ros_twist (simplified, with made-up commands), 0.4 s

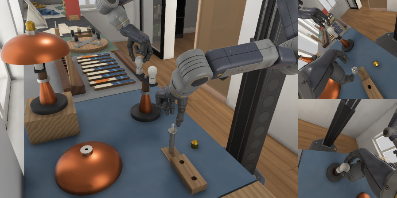R 479 1 1012, 0 0 -100, -94 35 0, 28, tips 15 23 124, 24 66 126, 7 67 126, -10 40 65, -21 39 59. L 432 310 934, 0 0 -100, -10 99 0, 48, tips 15 -15 125, 23 -78 125, 6 -78 125, -10 -40 66, -21 -39 60. Base. Camera 643 876 1348, -20 -84 -51, -97 22 0

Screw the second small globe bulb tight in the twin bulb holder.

right_twist: {linear: {x: 0.000, y: -0.001, z: -0.001}, angular: {x: 0.00, y: 0.00, z: -0.41}}
right_gripper: {position: 0.012}
right_thumb: {thumb_x: 0.002, thumb_y: 0.013, thumb_z: -0.004}
right_index: {index_x: 0.000, index_y: -0.008, index_z: -0.002}
right_middle: {middle_x: -0.002, middle_y: -0.009, middle_z: -0.004}
right_ring: {ring_x: 0.000, ring_y: -0.001, ring_z: -0.007}
right_little: {little_x: 0.003, little_y: 0.003, little_z: -0.008}
left_twist: {linear: {x: 0.000, y: 0.001, z: 0.000}, angular: {x: 0.00, y: 0.00, z: 0.00}}
left_gripper: {position: 0.048}
left_thumb: {thumb_x: 0.000, thumb_y: 0.000, thumb_z: 0.000}
left_index: {index_x: 0.000, index_y: 0.000, index_z: 0.000}
left_middle: {middle_x: 0.000, middle_y: 0.000, middle_z: 0.000}
left_ring: {ring_x: 0.000, ring_y: 0.000, ring_z: 0.000}
left_little: {little_x: 0.000, little_y: 0.000, little_z: 0.000}
cmd_vel: {linear: {x: 0.000, y: 0.000}, angular: {z: 0.000}}
